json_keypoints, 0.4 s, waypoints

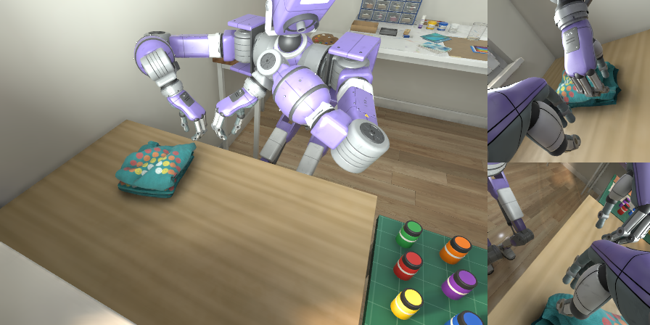R 434 -148 892, 5 -17 -98, -25 95 -18, 25, tips 15 27 124, 21 67 125, 4 67 125, -13 67 122. L 410 -16 934, 9 -6 -99, -83 55 -11, 20, tips 15 -29 124, 21 -64 125, 4 -65 125, -13 -65 121. Base. Camera 897 420 1404, -58 -45 -67, -61 79 -1
{"right": {"points": [427.9, -127.8, 1010.3, 439.2, -169.7, 896.2, 427.9, -127.0, 888.2], "thumb": [15.0, 26.9, 124.4], "index": [20.9, 66.7, 125.2], "middle": [4.2, 66.9, 125.2], "ring": [-12.7, 66.9, 122.0]}, "left": {"points": [399.4, -8.8, 1053.3, 393.3, -4.9, 931.9, 426.5, -26.9, 936.1], "thumb": [15.3, -29.4, 124.2], "index": [20.8, -64.2, 125.3], "middle": [4.1, -64.7, 125.0], "ring": [-12.8, -64.9, 121.4]}, "base": [0.0, 0.0, 0.000]}

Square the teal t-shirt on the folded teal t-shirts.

{"right": {"points": [448.9, -158.1, 1051.7, 454.7, -197.2, 936.1, 448.1, -152.3, 929.7], "thumb": [15.1, 26.7, 124.5], "index": [20.9, 67.3, 125.2], "middle": [4.0, 67.3, 125.2], "ring": [-12.6, 66.4, 122.0]}, "left": {"points": [399.4, -8.9, 1053.0, 393.0, -4.7, 931.5, 426.8, -27.0, 935.8], "thumb": [15.3, -29.2, 124.3], "index": [21.1, -64.6, 125.3], "middle": [4.1, -64.7, 124.8], "ring": [-12.8, -65.2, 122.0]}, "base": [0.1, 0.2, 0.000]}
